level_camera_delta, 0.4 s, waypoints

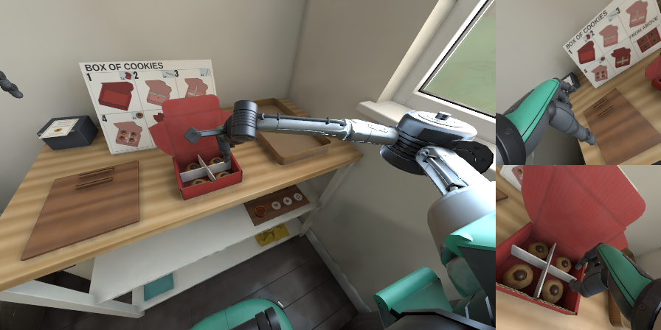R -58 352 396, -4 100 9, -38 -9 92, 13, tips 15 27 124, 15 67 126, 6 43 74, -10 40 66, -21 39 60. L -425 148 272, 0 100 1, 34 1 -94, 72, tips 15 12 123, 15 -106 124, 6 -44 74, -10 -40 66, -21 -39 59. Base. Camera 432, 4 70 71, 100 -5 0

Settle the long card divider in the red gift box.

R500502500500502499499t500500500i500500500m501500499r500500500l499500500 L501499499499500500499t500500500i500500500m500500501r500500500l501501500 B500500500
